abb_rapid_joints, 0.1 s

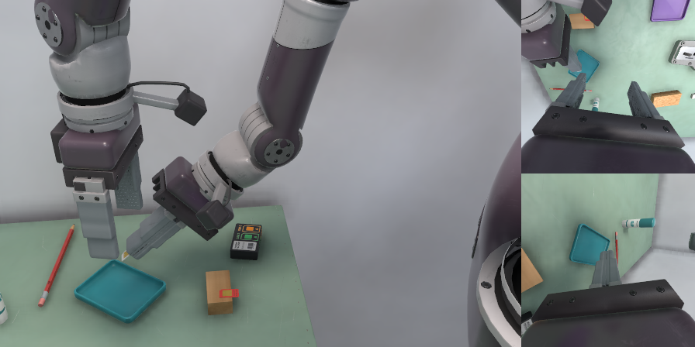R joints -21 56 42 66 -31 -36 101, 550 74 83, 55 54 -64, 46 45 77, 0. L joints -6 43 15 89 0 34 34, 499 144 186, -1 0 -100, -46 89 0, 76. Torso joints 842. Camera 87 482 572, 47 -70 -54, -83 -56 0
T_ROB_R: MoveAbsJ [-21.3,55.9,42.0,65.9,-31.0,-35.7,100.7], vmax, fine, tool0;
T_ROB_R: g_MoveTo 0.0;
T_ROB_L: MoveAbsJ [-6.0,43.1,14.7,88.7,-0.2,33.8,33.7], vmax, fine, tool0;
T_ROB_L: g_MoveTo 76.0;
Set_torso [842.2];

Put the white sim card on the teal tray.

T_ROB_R: MoveAbsJ [-22.5,61.5,37.3,61.0,-33.2,-30.6,104.5], vmax, fine, tool0;
T_ROB_L: MoveAbsJ [-5.2,42.6,14.5,88.8,-0.7,34.5,33.3], vmax, fine, tool0;
